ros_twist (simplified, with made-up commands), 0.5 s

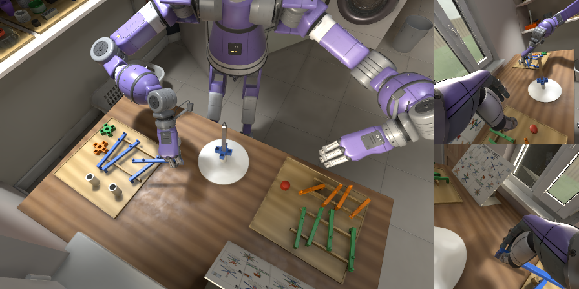R 493 -143 137, 2 10 -100, 99 14 3, 7, tips 15 35 124, 23 56 125, 6 57 125, -10 43 56. L 499 318 321, -16 -20 -97, -47 88 -11, 45, tips 15 -17 124, 21 -77 125, 4 -77 125, -12 -78 122. Base. Camera 871 60 918, -51 -8 -86, -15 99 -1

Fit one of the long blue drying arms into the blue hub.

right_twist: {linear: {x: -0.050, y: 0.178, z: 0.031}, angular: {x: 0.02, y: -0.01, z: 1.30}}
right_gripper: {position: 0.000}
right_thumb: {thumb_x: 0.000, thumb_y: 0.000, thumb_z: 0.000}
right_index: {index_x: 0.000, index_y: 0.000, index_z: 0.000}
right_middle: {middle_x: 0.000, middle_y: 0.000, middle_z: 0.000}
right_ring: {ring_x: 0.000, ring_y: 0.000, ring_z: 0.000}
left_twist: {linear: {x: 0.000, y: 0.000, z: 0.000}, angular: {x: 0.00, y: 0.00, z: 0.00}}
left_gripper: {position: 0.045}
left_thumb: {thumb_x: 0.000, thumb_y: 0.000, thumb_z: 0.000}
left_index: {index_x: 0.000, index_y: 0.000, index_z: 0.000}
left_middle: {middle_x: 0.000, middle_y: 0.000, middle_z: 0.000}
left_ring: {ring_x: 0.000, ring_y: 0.000, ring_z: 0.000}
cmd_vel: {linear: {x: 0.000, y: 0.000}, angular: {z: 0.000}}
